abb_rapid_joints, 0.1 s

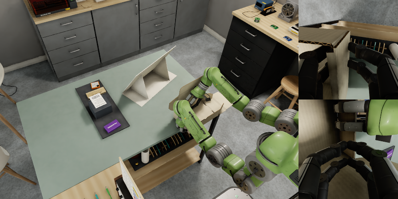R joints -16 41 20 52 81 -127 -21, 622 107 984, -3 58 -82, -5 81 58, 0, tips 18 -7 146, 18 4 147, -18 4 147, -18 -7 147. L joints 3 3 59 47 68 -139 -33, 559 162 881, 1 -25 -97, -5 97 -25, 3, tips 18 5 143, 18 -14 144, -18 -14 144, -18 5 143. Torso joints 692. Base. Camera -27 791 2075, 57 -35 -75, -51 -86 1
T_ROB_R: MoveAbsJ [-16.2,41.4,19.9,52.2,80.6,-127.5,-20.7], vmax, fine, tool0;
T_ROB_R: g_MoveTo 0.0;
T_ROB_R: Set_thumb [18.3,-7.4,146.4];
T_ROB_R: Set_index [18.4,4.3,146.6];
T_ROB_R: Set_middle [-18.4,4.1,146.5];
T_ROB_R: Set_ring [-18.4,-7.5,146.6];
T_ROB_L: MoveAbsJ [3.3,2.5,59.1,47.2,68.4,-138.6,-32.6], vmax, fine, tool0;
T_ROB_L: g_MoveTo 3.1;
T_ROB_L: Set_thumb [18.4,4.8,142.7];
T_ROB_L: Set_index [18.4,-14.4,144.0];
T_ROB_L: Set_middle [-18.4,-14.5,144.2];
T_ROB_L: Set_ring [-18.4,4.5,142.6];
Set_torso [691.8];
Set_base [0.0,0.0,0.0];

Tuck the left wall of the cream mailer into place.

T_ROB_R: MoveAbsJ [-18.9,44.6,16.3,50.0,76.7,-120.1,-24.0], vmax, fine, tool0;
T_ROB_R: Set_thumb [18.3,-3.5,145.4];
T_ROB_R: Set_index [18.4,-1.4,144.6];
T_ROB_R: Set_middle [-18.4,-0.8,144.6];
T_ROB_R: Set_ring [-18.4,-1.8,144.9];
T_ROB_L: MoveAbsJ [3.4,2.4,59.2,47.2,68.5,-138.5,-32.8], vmax, fine, tool0;
T_ROB_L: g_MoveTo 0.0;
T_ROB_L: Set_thumb [18.4,-7.5,136.4];
T_ROB_L: Set_index [18.4,15.3,125.3];
T_ROB_L: Set_middle [-18.4,15.4,125.3];
T_ROB_L: Set_ring [-18.4,-19.6,129.0];
